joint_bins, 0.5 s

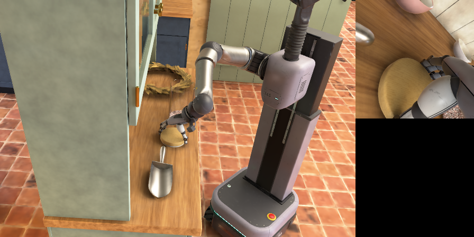R joints 113 14 55 68 -91 -90 118, 602 -115 15, -1 0 -100, 34 -94 0, 81, tips 14 -12 102, 18 94 100, 3 93 104, -11 90 101. Torso joints 675. Camera 1333 594 815, -59 -56 -57, -72 69 7

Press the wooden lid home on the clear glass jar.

142 135 136 135 127 119 114 248 127 127 128 128 128 128 128 128 128 128 127 128 128
